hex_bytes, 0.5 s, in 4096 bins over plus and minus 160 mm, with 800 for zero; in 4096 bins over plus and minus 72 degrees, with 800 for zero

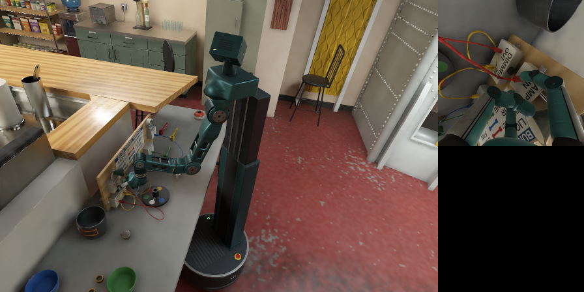R -422 1112 1025, -67 73 14, -71 -68 15, 40, tips 0 30 106, 24 14 152, -24 14 152. Base. Camera 1269, 5 61 79, 100 -8 0

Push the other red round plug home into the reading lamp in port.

8017F4641800800800BB8800800800800800800800800800800800800
